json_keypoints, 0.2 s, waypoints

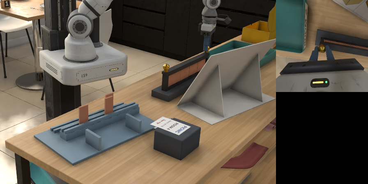R 357 514 145, 1 0 -100, 55 -84 1, 24. Base. Camera 1706 -864 732, -74 54 -40, 58 82 4
{"arm": {"points": [356.4, 514.9, 264.8, 345.0, 533.0, 144.6, 369.3, 495.8, 144.9]}, "base": [0.0, 0.0, 0.000]}

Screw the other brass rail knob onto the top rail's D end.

{"arm": {"points": [356.7, 516.6, 261.6, 356.8, 526.0, 141.5, 358.1, 505.7, 141.6]}, "base": [-0.1, 0.0, 0.000]}
